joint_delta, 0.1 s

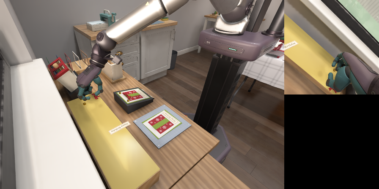R joints -3 75 -44 65 -85 -42 100, 723 -165 109, 0 1 -100, 99 11 0, 11, tips 17 29 107, 18 66 108, 7 43 74, -10 40 66, -22 39 60. Torso joints 773. Base. Camera 855 337 486, -49 -63 -60, -79 62 0

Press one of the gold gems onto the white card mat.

R520546479420474525605500t500500500i499500500m500500500r500500499l500500499 B500500500
